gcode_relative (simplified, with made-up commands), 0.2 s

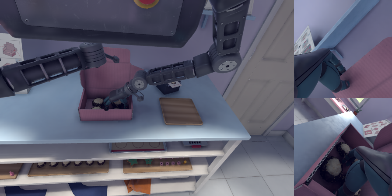R 251 -30 17, 18 1 -98, 3 100 1, 79, tips 14 1 124, 23 95 125, 6 94 125, -10 40 65. L 348 63 298, 67 16 -73, -74 3 -67, 10, tips 15 -29 124, 21 -54 126, 4 -54 125, -12 -59 122. Base. Camera -376 -10 624, 74 -21 -64, -16 -98 13

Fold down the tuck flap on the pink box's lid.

T1 G91 G1 X0.0 Y0.0 Z0.0 A0.0 B0.0 C0.0 S79.7
T2 G91 G1 X0.0 Y0.0 Z0.0 A0.0 B0.0 C0.0 S1.4
T2 M100 (thumb) -0.1 -9.0 -1.9
T2 M100 (index) -0.9 2.0 -1.5
T2 M100 (middle) 0.0 -0.9 -0.9
T2 M100 (ring) 0.1 1.7 -0.5
